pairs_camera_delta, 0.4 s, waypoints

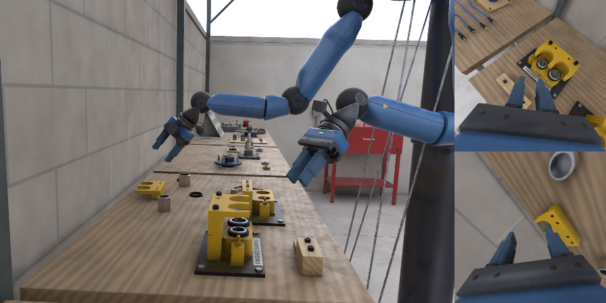R -226 3 1375, -62 76 18, 67 64 -38, 60. L 155 55 846, -61 74 -29, -55 -13 82, 25. Base. Camera 348, 3 -99 -15

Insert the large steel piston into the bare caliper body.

R: position x=-19 y=-2 z=+42 rotation rx=+29.2 ry=-25.2 rz=-5.2 | L: position x=+0 y=+0 z=+0 | base forward=+0 left=+0 turn_left=+0.0
